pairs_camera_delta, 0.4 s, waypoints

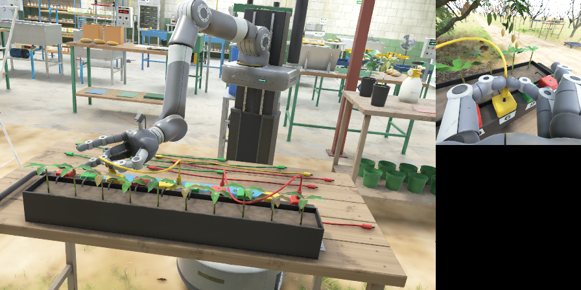R -305 56 1039, -55 43 -71, -83 -26 49, 0, tips 0 -16 159, 30 94 176, 0 4 161, -30 94 176. Base. Camera 572, 9 -94 -34

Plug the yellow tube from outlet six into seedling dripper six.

position x=+6 y=+4 z=+10 rotation rx=+0.1 ry=+0.0 rz=-0.1 thumb thumb_x=+0 thumb_y=+7 thumb_z=-4 index index_x=+0 index_y=-1 index_z=+0 middle middle_x=+0 middle_y=-12 middle_z=-7 ring ring_x=+0 ring_y=+0 ring_z=+0 | base forward=+0 left=+0 turn_left=+0.0
